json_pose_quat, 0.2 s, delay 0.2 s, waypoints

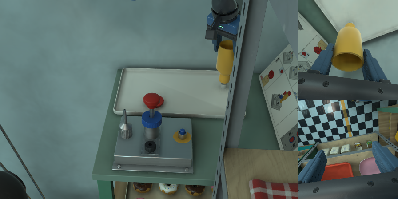R 341 -310 161, 0 0 -100, 0 100 0, 94. L 660 427 144, 18 23 -96, -78 62 0, 58. Base. Camera 518 -504 682, -7 78 -62, 100 9 -1
{"right": {"position": [0.341, -0.310, 0.161], "rotation": [0.000, 0.000, -1.000, 0.000], "gripper": 0.094}, "left": {"position": [0.660, 0.427, 0.144], "rotation": [0.134, -0.431, 0.890, 0.063], "gripper": 0.058}, "base": [0.000, 0.000, 0.000]}

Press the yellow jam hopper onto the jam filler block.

{"right": {"position": [0.341, -0.310, 0.162]}, "left": {"position": [0.620, 0.347, 0.163], "rotation": [0.136, -0.431, 0.890, 0.064], "gripper": 0.048}}
